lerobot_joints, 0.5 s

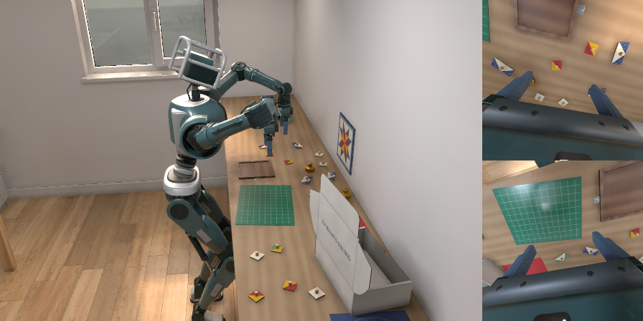R joints 125 34 -107 122 -64 79 -99, 338 -97 243, 0 0 -100, 0 100 0, 110. L joints 120 48 -120 103 -72 79 -132, 459 241 198, 0 0 -100, 0 100 0, 110. Torso joints 399. Base. Camera 144 -1828 1026, 4 90 -44, 100 -6 -3
{"right_j1.pos": 124.8, "right_j2.pos": 34.0, "right_j3.pos": -107.2, "right_j4.pos": 121.9, "right_j5.pos": -63.6, "right_j6.pos": 78.7, "right_j7.pos": -99.2, "right_grip.pos": 100, "left_j1.pos": 120.2, "left_j2.pos": 47.9, "left_j3.pos": -120.4, "left_j4.pos": 102.8, "left_j5.pos": -71.9, "left_j6.pos": 79.2, "left_j7.pos": -132.2, "left_grip.pos": 100, "t1.pos": 399.2, "forward.pos": 0.0, "left.pos": 0.0, "turn_left.pos": 0.0}

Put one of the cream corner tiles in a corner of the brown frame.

{"right_j1.pos": 124.6, "right_j2.pos": 35.1, "right_j3.pos": -107.8, "right_j4.pos": 122.0, "right_j5.pos": -63.4, "right_j6.pos": 78.7, "right_j7.pos": -98.3, "right_grip.pos": 64, "left_j1.pos": 119.6, "left_j2.pos": 47.1, "left_j3.pos": -120.4, "left_j4.pos": 102.0, "left_j5.pos": -72.3, "left_j6.pos": 78.6, "left_j7.pos": -131.7, "left_grip.pos": 64, "t1.pos": 399.2, "forward.pos": 7.8, "left.pos": 7.8, "turn_left.pos": 0.3}
